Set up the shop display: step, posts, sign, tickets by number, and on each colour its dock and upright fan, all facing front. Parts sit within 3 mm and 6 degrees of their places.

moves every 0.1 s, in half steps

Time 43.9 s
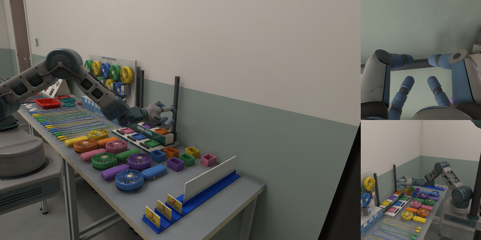C518 R491579505566521572437567539047t500467657i533500657m500533657r467500657e403518436

R456458388480514564500e416382469
R459458380483520567500e425398487
R459458380483524567500e435420506
R461458381483526564500e451444521
R465462390484526557500e468466526
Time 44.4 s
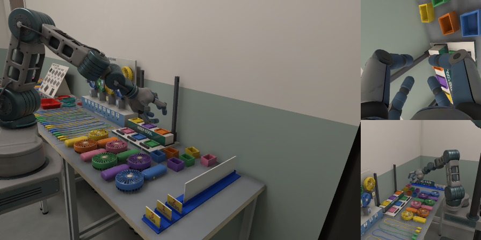C518 R479569473553565554416529546047t500467657i533500657m500533657r467500657e384494434

R469468403485526550500e488484521
R476474425486520538500e500492516
R485482449489514525500e508496512
R495492475494508513500
R499498492498502506500
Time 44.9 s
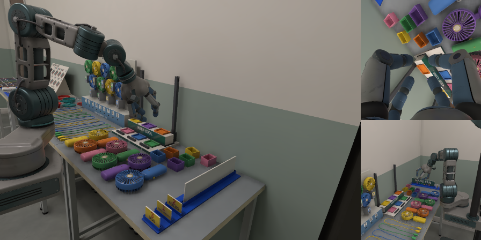C518 R473564456539583539419510558047t500467657i533500657m500533657r467500657e382491438

hold
hold
hold
hold
hold
hold
